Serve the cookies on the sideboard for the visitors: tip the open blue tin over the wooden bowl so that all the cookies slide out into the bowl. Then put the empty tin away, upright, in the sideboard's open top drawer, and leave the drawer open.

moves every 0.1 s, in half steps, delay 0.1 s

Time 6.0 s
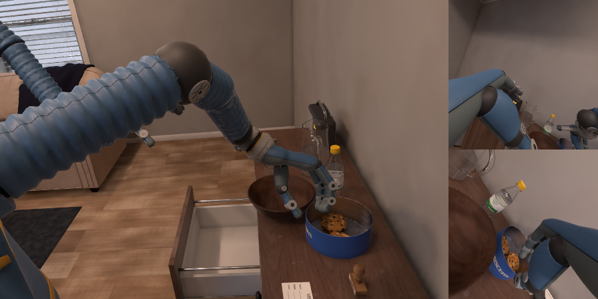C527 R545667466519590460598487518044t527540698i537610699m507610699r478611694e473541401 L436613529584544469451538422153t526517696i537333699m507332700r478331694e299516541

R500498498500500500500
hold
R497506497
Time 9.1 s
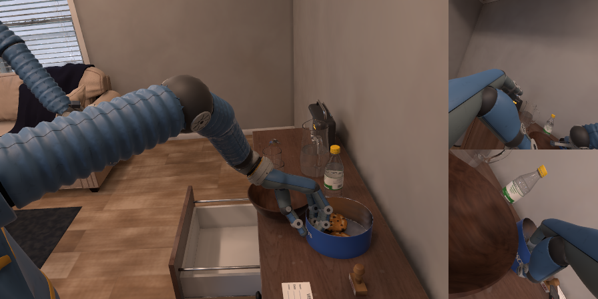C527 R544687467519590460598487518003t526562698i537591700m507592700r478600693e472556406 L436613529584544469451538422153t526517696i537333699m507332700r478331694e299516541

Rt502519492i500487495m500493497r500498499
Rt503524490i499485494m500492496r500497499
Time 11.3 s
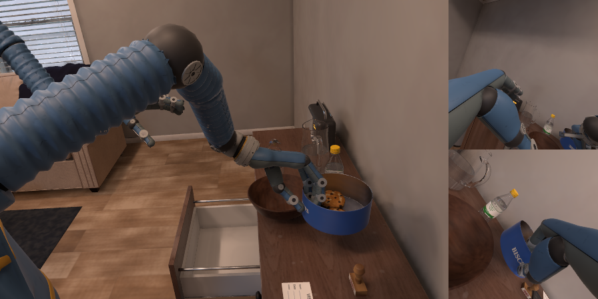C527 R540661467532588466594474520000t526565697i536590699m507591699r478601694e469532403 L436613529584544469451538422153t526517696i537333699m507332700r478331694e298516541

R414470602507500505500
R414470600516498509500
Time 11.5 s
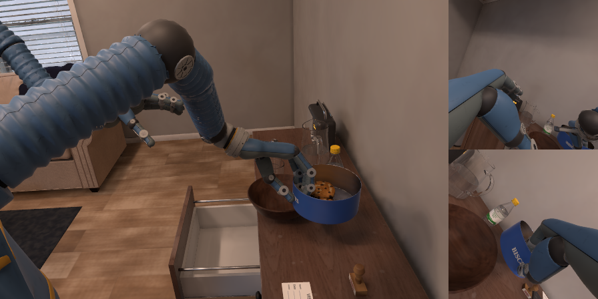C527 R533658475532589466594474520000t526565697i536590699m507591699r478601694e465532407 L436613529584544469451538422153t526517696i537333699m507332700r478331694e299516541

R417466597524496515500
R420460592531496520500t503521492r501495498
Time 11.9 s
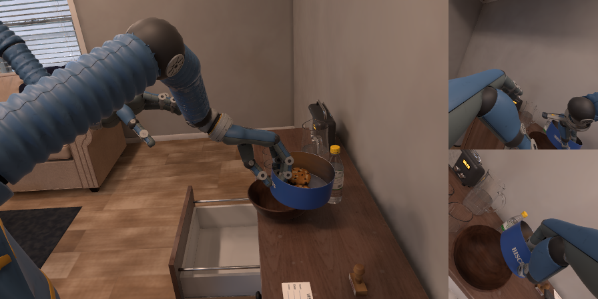C527 R521654490526593474596479519000t526565697i536590699m507591699r478601694e461531410 L436613529584544469451538422153t526517696i537333699m507332700r478331694e299516540

R439456573539494526500
R448460561539496526500
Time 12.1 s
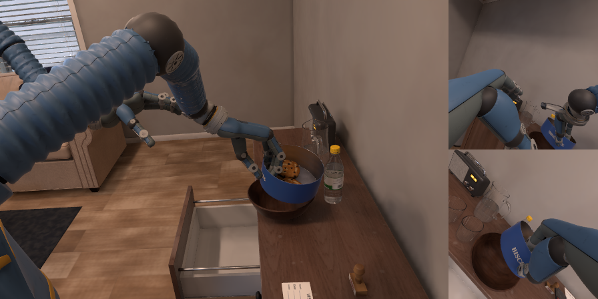C527 R512651500518597486597485518000t526565697i536590699m507591699r478601693e462528408 L436613529584544469451538422153t526517696i537333699m507332700r478331694e299516540

R458462549536496525500
R469470534531496520500
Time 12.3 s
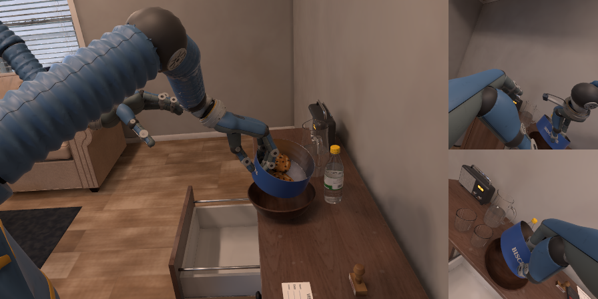C527 R507648507510599497598491518000t526565697i536590699m507591699r478600693e464526405 L436613529584544469451538422153t526517696i537333699m507332700r478331694e299516540

R478474521526496515500
R488480511516498509500
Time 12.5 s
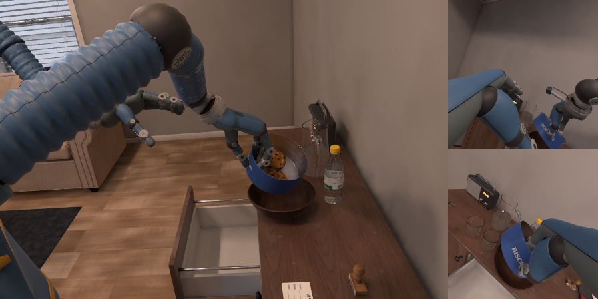C527 R504646511503600506598496519000t526565697i536590699m507591699r478600693e467525402 L436613529584544469451538422153t526517696i537333699m507332700r478331694e299516540

R495486503
hold
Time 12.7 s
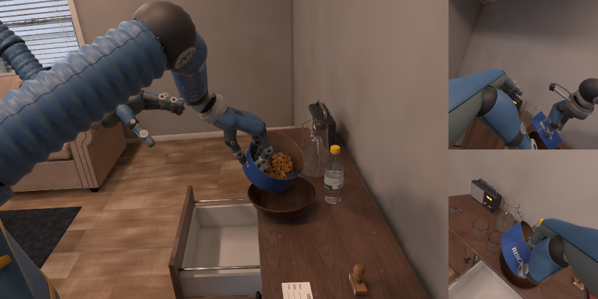C527 R502645513499599511598499519000t526565697i536590699m507591699r479600693e469524399 L436613529584544469451538422153t526517696i537333699m507332700r478331694e299516540

R500492498503500497500
hold
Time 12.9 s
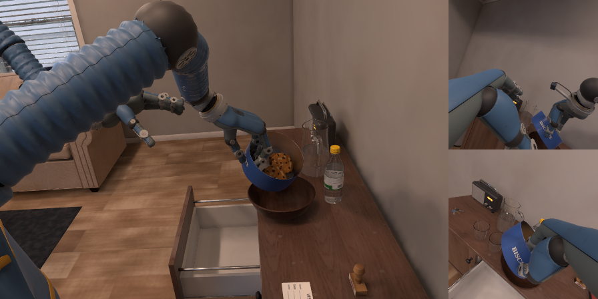C527 R502644513498599512598500519000t526565697i536590699m507591699r479599693e469524399 L436613529584544469451538422153t526517696i537333699m507332700r478331694e299516540

hold
hold
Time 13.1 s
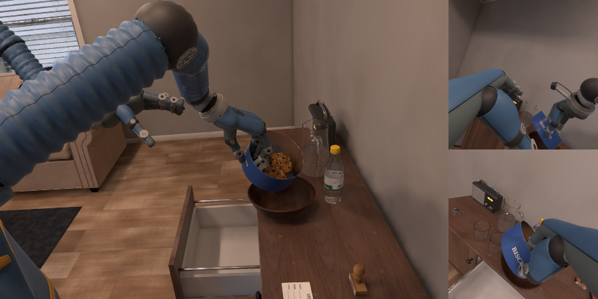C527 R502644513498599513598499519000t526565697i536590699m507591699r479599693e469524399 L436613529584544469451538422153t526517696i537333699m507332700r478331694e299516540

R494488501508498500500
R489482507514498507500
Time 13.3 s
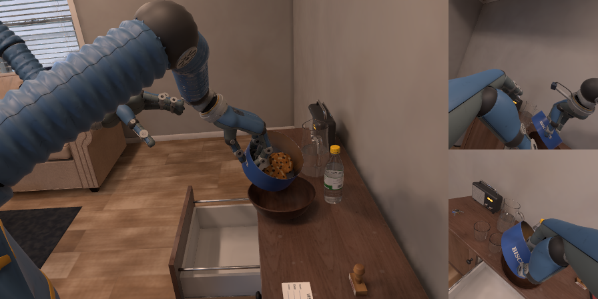C527 R502644513498599513598499519000t526565697i536590699m507591699r479599693e469524399 L436613529584544469451538422153t526517696i537333699m507332700r478331694e299516540

R486476511523496513500
R484472512529494520500
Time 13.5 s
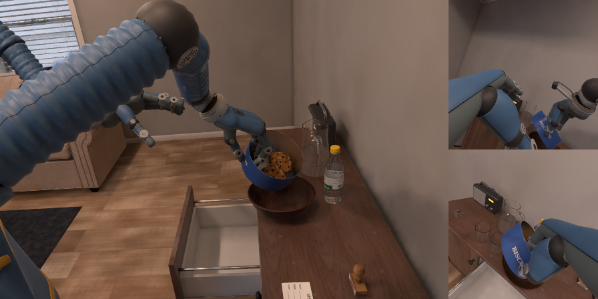C527 R502644514497599515598500520000t526565697i536590699m507590699r479599693e470524397 L436613529584544469451538422153t526517696i537333699m507332700r478331694e299516540

R486468511534492523500
R488468509538490524500
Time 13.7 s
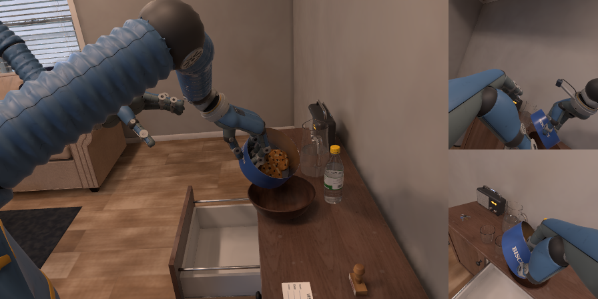C527 R500642516491597523598504522000t526565697i536591699m507590699r479598693e473523393 L436613529584544469451538422153t526517696i537333699m507332700r478331694e299516540

R493468504541490526500
R496470501541488526500t502520493i500484494r499499500e562548420
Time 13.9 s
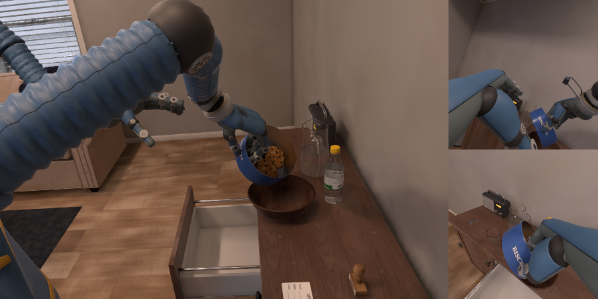C527 R498639518483593532596509525000t527565697i536591699m507590699r479598692e478524387 L436613529584544469451538422153t526517696i537333699m507332700r478331694e299516540

R499474496541486526500
R503476493541486526500
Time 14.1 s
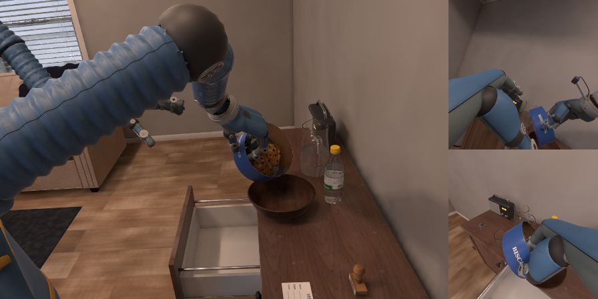C527 R497637519475588541595514529000t527565697i536591699m507590699r478597692e483526380 L436613529584544469451538422153t526517696i537333699m507332700r478331694e299516541

R505486487542486523500
R509492484544486523500
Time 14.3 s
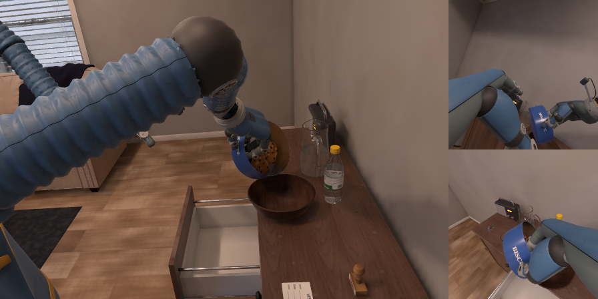C527 R497635519466580549592517535000t527565697i536591700m507589698r478597692e487530372 L436613529584544469451538422153t526517696i537333699m507332700r478331694e299516541

R514502478544486523500e544594431
R515506476544486523500t501520493i500482494m501496499e536594441
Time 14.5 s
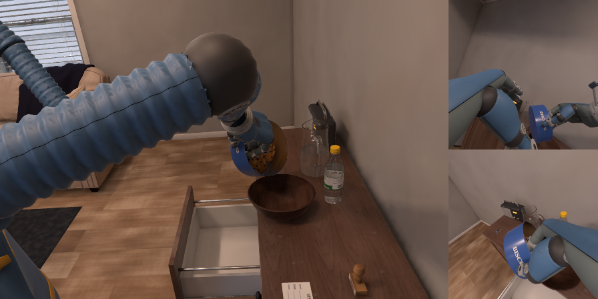C527 R497634519459572556589519541000t527565697i536592700m507589698r478597692e492536365 L436613529584544469451538422153t526517696i537333699m507332700r478331694e299516541

R520510471544486523500e527588449
R523512466544486521500e520582463
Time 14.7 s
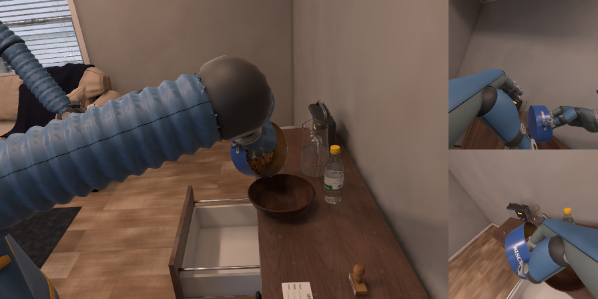C527 R498635518452562562586520547000t527565697i536593700m507588698r478597692e495542359 L436613529584545469451538422153t526517696i537333699m507332700r478331694e299516541

R528514461544486521500e516588472
R532514460548488520500t500520492i500480492e513598475
